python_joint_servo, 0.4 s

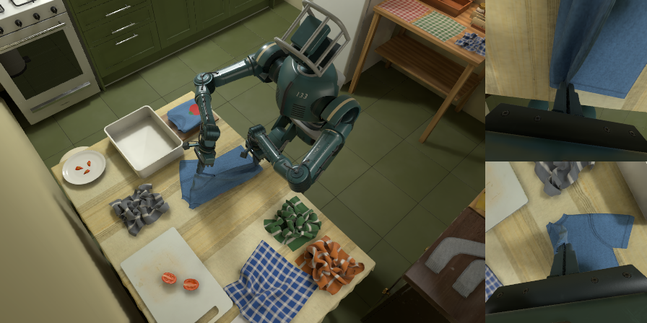R joints 82 19 -83 85 63 -83 79, 571 -47 906, 37 2 -93, -23 -97 -11, 2. L joints 80 17 -101 117 75 -84 98, 303 14 812, 0 2 -100, -7 -100 -2, 3. Torso joints 347. Base. Camera 952 732 2180, -36 -45 -82, -79 61 1
right.servo_j([1.426, 0.339, -1.441, 1.475, 1.094, -1.452, 1.381])
right.gripper.move(0.002)
left.servo_j([1.394, 0.304, -1.762, 2.049, 1.314, -1.458, 1.708])
left.gripper.move(0.003)
torso.move(0.347)
base.move(0.000, 0.000, 0.000)

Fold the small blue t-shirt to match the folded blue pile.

right.servo_j([1.458, 0.240, -1.415, 1.387, 1.109, -1.470, 1.356])
right.gripper.move(0.003)
left.servo_j([1.436, 0.360, -1.721, 2.110, 1.369, -1.493, 1.700])
left.gripper.move(0.004)
